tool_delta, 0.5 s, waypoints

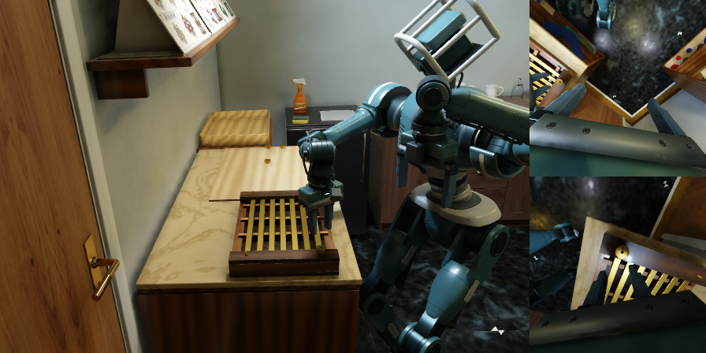R 122 586 1017, 0 100 0, -86 0 -51, 38. L 317 409 844, 1 100 0, 48 0 -88, 110. Base. Camera 708, -2 39 92, 100 4 0

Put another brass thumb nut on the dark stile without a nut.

R499500500500500499500 L501499499500499500500 B462428501
